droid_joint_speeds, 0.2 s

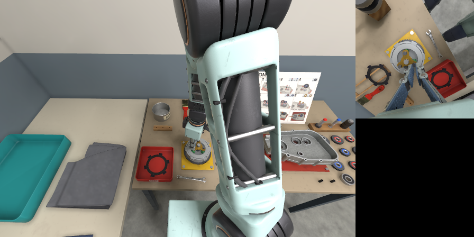R joints -37 25 -27 135 28 25 97, 355 74 123, -1 1 -100, -93 36 1, 9. Torso joints 401. Base. Camera -3 137 752, 63 1 -77, 2 -100 0

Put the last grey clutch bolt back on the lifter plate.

[-0.12, 0.03, -0.13, -0.01, 0.10, 0.04, 0.44, 0.96, 0.001, 0.000, 0.000, 0.00]
